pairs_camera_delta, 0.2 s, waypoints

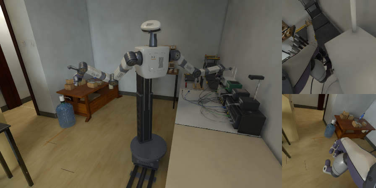R -618 -82 1322, -27 94 20, -54 -32 78, 11, tips 17 28 106, 17 66 108, 7 43 74, -10 40 66, -21 39 59. L 981 -152 1738, 19 93 33, -32 37 -87, 0, tips 17 -37 107, 18 -57 109, 6 -45 62, -10 -43 56, -22 -42 51. Base. Camera 719, -1 -92 -39

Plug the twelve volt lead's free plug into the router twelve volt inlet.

R: position x=+0 y=+0 z=+0 rotation rx=+0.1 ry=+0.1 rz=+0.1 grip=+1 thumb thumb_x=+0 thumb_y=+0 thumb_z=+0 index index_x=+0 index_y=+0 index_z=+0 middle middle_x=+0 middle_y=+0 middle_z=+0 ring ring_x=+0 ring_y=+0 ring_z=+0 little little_x=+0 little_y=+0 little_z=+0 | L: position x=-1 y=+0 z=+0 rotation rx=-0.1 ry=-0.3 rz=+0.2 grip=+4 thumb thumb_x=+0 thumb_y=+4 thumb_z=-1 index index_x=+0 index_y=-5 index_z=-1 middle middle_x=+0 middle_y=+0 middle_z=+0 ring ring_x=+0 ring_y=+0 ring_z=+0 little little_x=+0 little_y=+0 little_z=+0 | base forward=+0 left=+0 turn_left=+0.0
